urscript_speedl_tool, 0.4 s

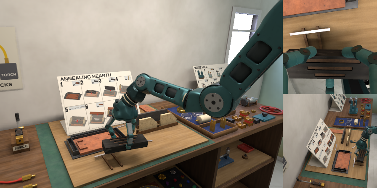R -56 414 726, -4 100 2, 99 4 -10, 64, tips 0 -37 151, 29 17 150, -44 26 153. Base. Camera 1320, 1 30 95, 100 -3 0

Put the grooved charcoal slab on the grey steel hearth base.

speedl(in_tool([0.000, 0.000, 0.000, 0.00, 0.00, 0.00]), a=5)
rq_move(169)
set_thumb([0.000, 0.000, 0.000])
set_index([0.000, 0.000, 0.000])
set_middle([0.000, 0.000, 0.000])
set_base([0.051, 0.000, 0.032])
